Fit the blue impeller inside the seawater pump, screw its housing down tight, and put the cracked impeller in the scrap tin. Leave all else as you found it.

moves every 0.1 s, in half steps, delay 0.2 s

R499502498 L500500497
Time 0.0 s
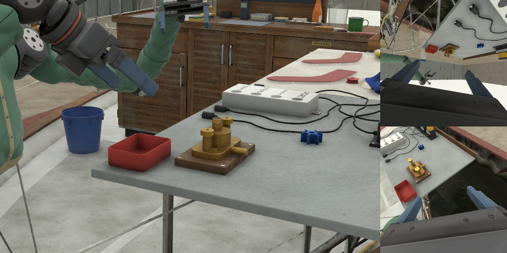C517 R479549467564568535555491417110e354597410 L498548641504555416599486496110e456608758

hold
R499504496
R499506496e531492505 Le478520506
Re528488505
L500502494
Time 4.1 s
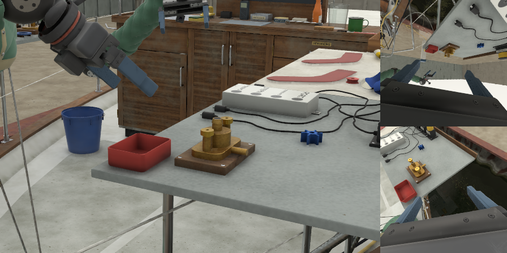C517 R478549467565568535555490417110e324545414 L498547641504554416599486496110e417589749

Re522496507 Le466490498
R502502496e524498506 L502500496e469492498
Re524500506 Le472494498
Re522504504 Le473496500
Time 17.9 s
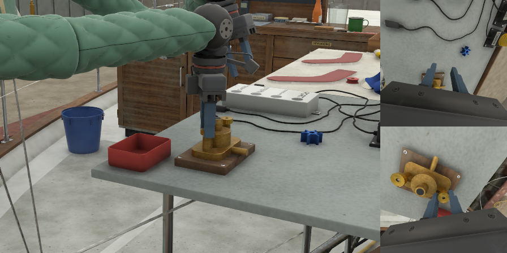C517 R510587528500600500527500404025e414533440 L533567584532593484580464452035e481563699

R496500498500382500500
R496500498500384500500
R497500497500382500500
R497500497500382500500
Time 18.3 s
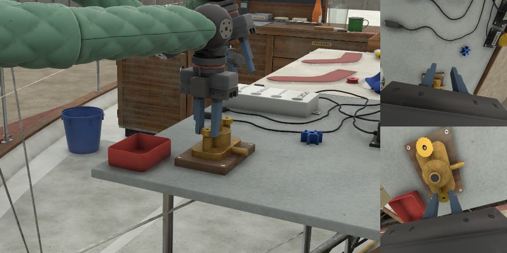C517 R510587528500600500590500455025e415527439 L533567584532593484580464452035e481563699

R497500497500386500500
R497500497500384500500
R497500497500384500500e536468519
R497500497500386500500
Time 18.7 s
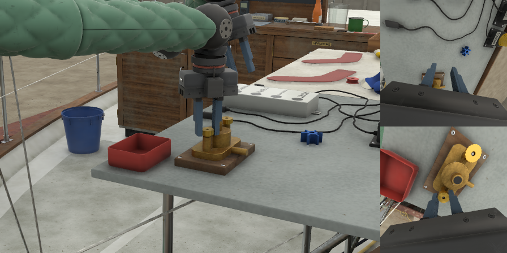C517 R510587528500600500593500537025e416522438 L533567584532593484580464452035e481563699

R497500497500386500500
R497500497500386500500
R497500497500386500500
R497500497500384500500
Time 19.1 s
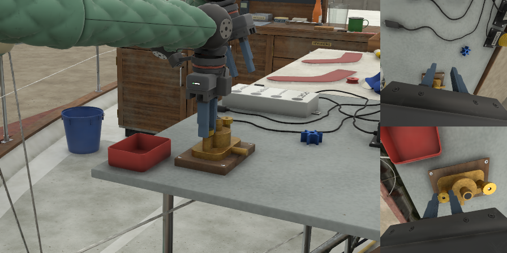C517 R510587528500600500534500594025e418516437 L533567584532593484580464452035e481563699

R497500497500390500511
R497500497500430500500
hold
hold
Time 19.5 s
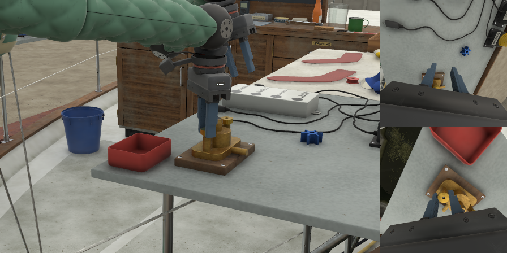C517 R510587528500600500454500589025e418513437 L533567584532593484580464452035e481563699

hold
hold
R497500500500546500500
R497500500500592500500
R499502498500612500500
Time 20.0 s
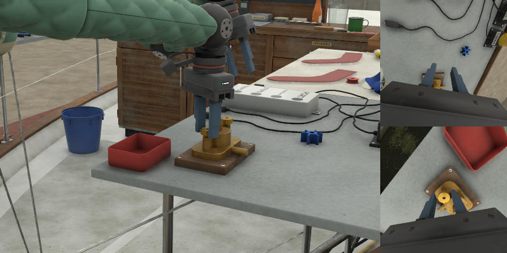C517 R510587528500600500445500584036e419512437 L533567584532593484580464452035e481563699

R499502498500614500500
R499502498500616500500
R499502498499616498500e524516524
R497502500500616500500
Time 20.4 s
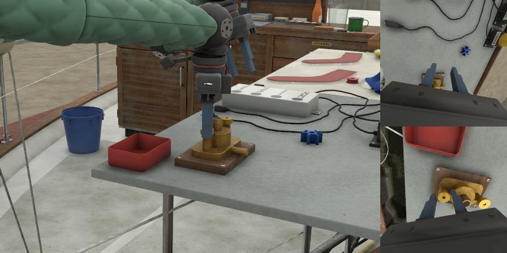C517 R510587528500600500515500599036e418516437 L533567584532593484580464452035e481563699

R497502500500616500500
R497502497500612500500
R497502497500612500500
R499502498502614499500
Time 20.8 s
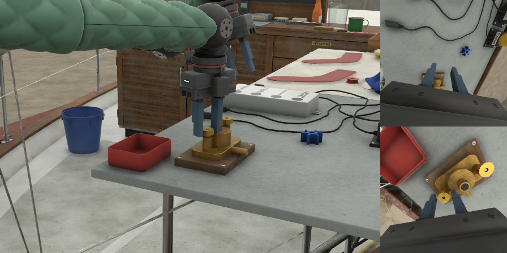C517 R510587528500600500584500555036e417520438 L533567584532593484580464452035e481563699

R499502498500614500500
R496502498500616500500
R499500498499614498500e522520526
R497502500500614500500
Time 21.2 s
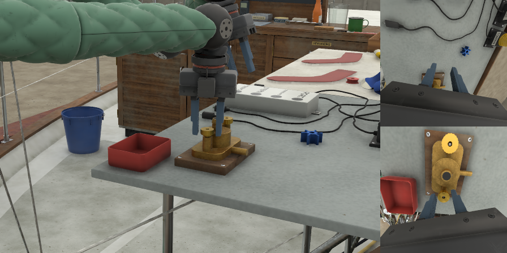C517 R510587528500600500597500475036e415526438 L533567584532593484580464452035e481563699

R499502498500614500500
R499502498500614500500
R497502497500614500500
R497502500500616500500
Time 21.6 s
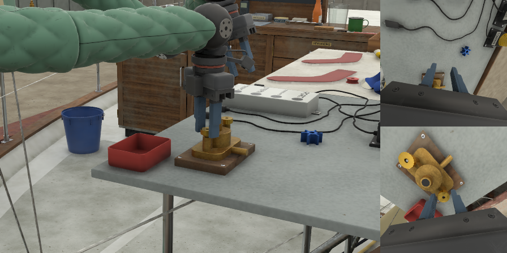C517 R510587528500600500547500412036e414531439 L533567584532593484580464452035e481563699

R497502500500614500500
R497502500500616500500
R499502498500616500500
R499502498500612500500e523526533
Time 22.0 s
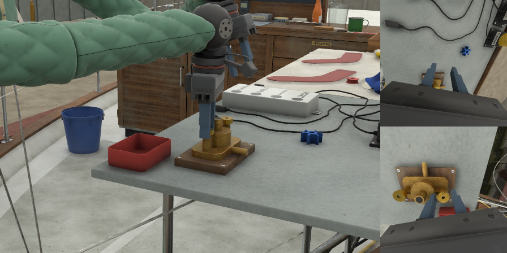C517 R510587528500600500467500406036e413537441 L533567584532593484580464452035e481563699

R499502498500608500500
R497502497500566500500
R496502498500528500500
hold
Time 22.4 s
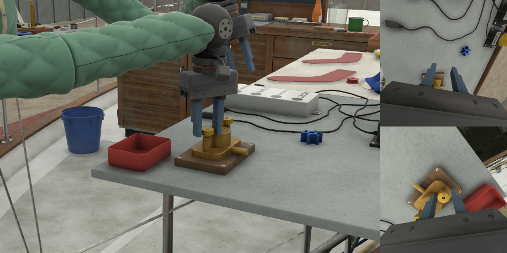C517 R510587528500600500409500459036e411543443 L533567584532593484580464452035e481563699

R499500498500500500483
hold
hold
R496502498
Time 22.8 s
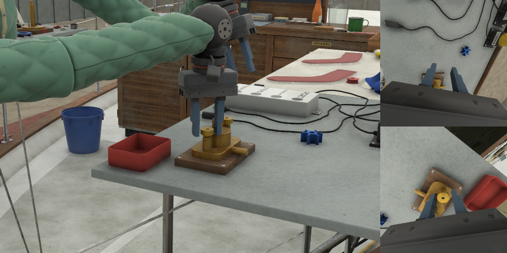C517 R510587528500600500404500471032e411544444 L533567584532593484580464452035e481563699

R496502498500492500500
R496502498500452500500
R496502498500410500490
R496502498500388500500
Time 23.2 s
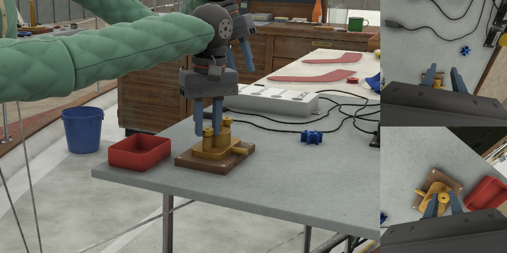C517 R510587528500600500406500466026e411544444 L533567584532593484580464452035e481563699

R496502498500386500500
R496502498500384500500
R496502498500384500500
R496502498500382500500
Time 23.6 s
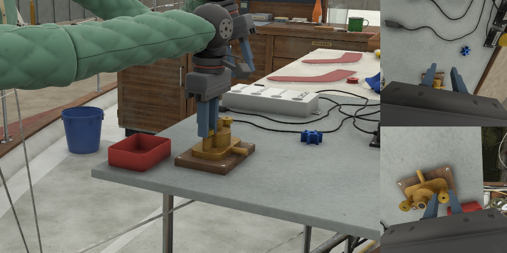C517 R510587528500600500458500409026e413538441 L533567584532593484580464452035e481563699

R496502498500384500500
R496502498500386500500
R496502498500384500500
R496502498500384500500
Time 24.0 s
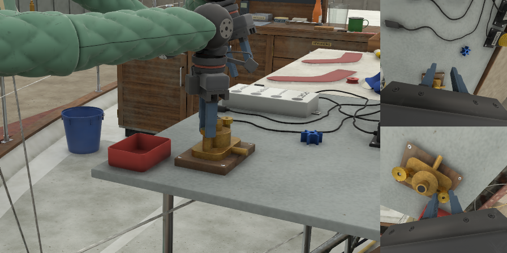C517 R510587528500600500539500408026e414532440 L533567584532593484580464452035e481563699

R496502498500382500500
R497502497500384500500
R497502497500382500500
R497502497500384500500
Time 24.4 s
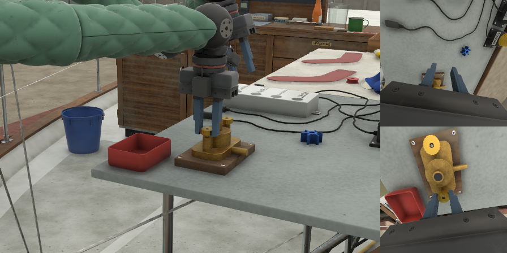C517 R510587528500600500595500467026e415526439 L533567584532593484580464452035e481563699

R497502497500384500500
R497502497500388500500
R497502497500386500500
R497500497500384500500e531472518
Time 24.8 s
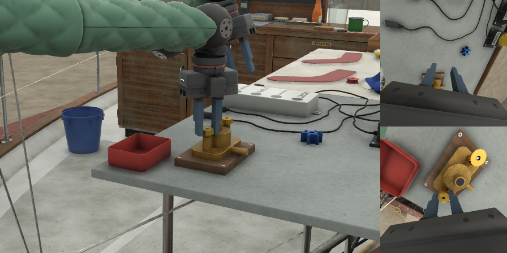C517 R510587528500600500587500549026e417521438 L533567584532593484580464452035e481563699

R497500497500384500500
R497500497500384500500
R497500497500384500500
R497500497500386500500
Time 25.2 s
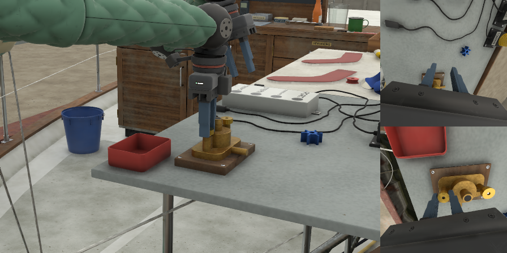C517 R510587528500600500522500597026e418516437 L533567584532593484580464452035e481563699

R497500497500394500510
R497500497500434500500
R497500497500472500500
hold
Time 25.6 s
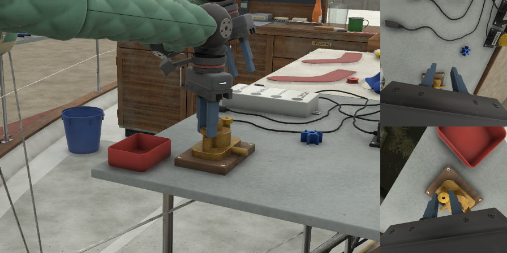C517 R510587528500600500448500585030e418512437 L533567584532593484580464452035e481563699

hold
hold
R497502500500548500500
R497502500500594500500
R499502498500614500500e527512524
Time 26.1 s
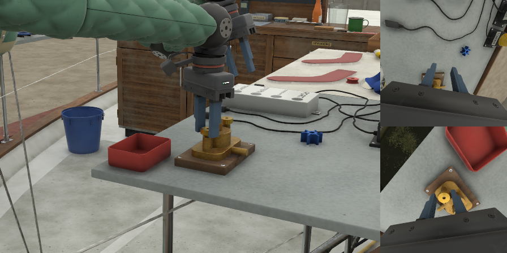C517 R510587528500600500443500582036e418512437 L533567584532593484580464452035e481563699

R499502498500616500500
R499502498502616499500
R497502500502614499500
R497500497500614500500
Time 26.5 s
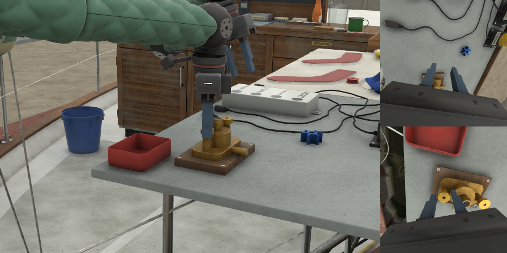C517 R510587528500600500514500599036e418515437 L533567584532593484580464452035e481563699

R496502498500612500500
R499502498500616500500
R499502498500618500500
R497502500500614500500
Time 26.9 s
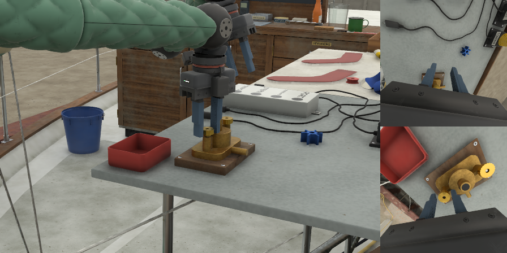C517 R510587528500600500582500557036e417519437 L533567584532593484580464452035e481563699

R497502500502616499500
R499502498502614499500
R497502497500616500500
R499502498500614500500e524520527
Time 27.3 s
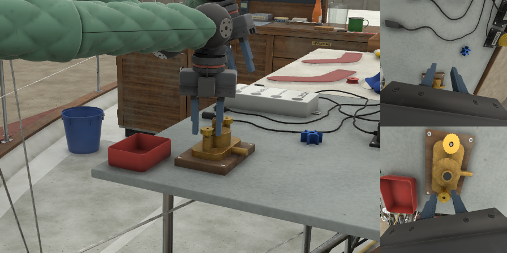C517 R510587528500600500597500477036e416525438 L533567584532593484580464452035e481563699

R499502498500614500500
R499500498500614500500
R496502498500616500500
R496502498500614500500
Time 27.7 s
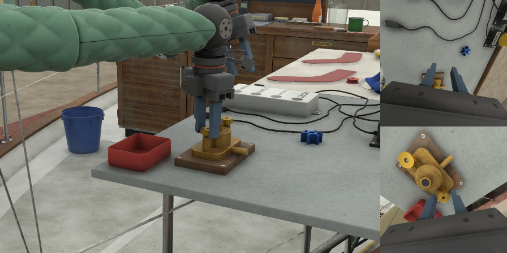C517 R510587528500600500548500412036e414530439 L533567584532593484580464452035e481563699

R497502500500616500500
R499502498500616500500
R499502498500616500500
R499502498500612500500
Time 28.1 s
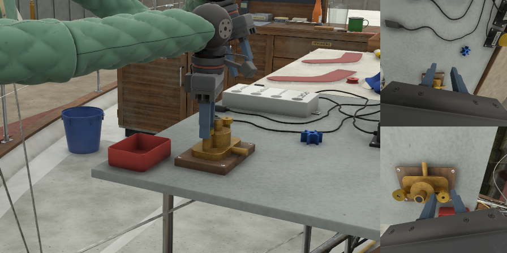C517 R510587528500600500468500405036e413536441 L533567584532593484580464452035e481563699

R497504500500608500500
R499502498500568500500
R497502497500528500500
hold
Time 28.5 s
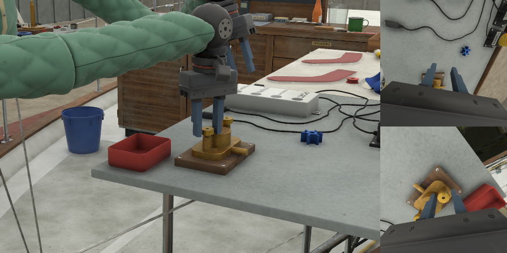C517 R510587528500600500409500459036e411543443 L533567584532593484580464452035e481563699

R497502500500500500483
hold
hold
R497500497
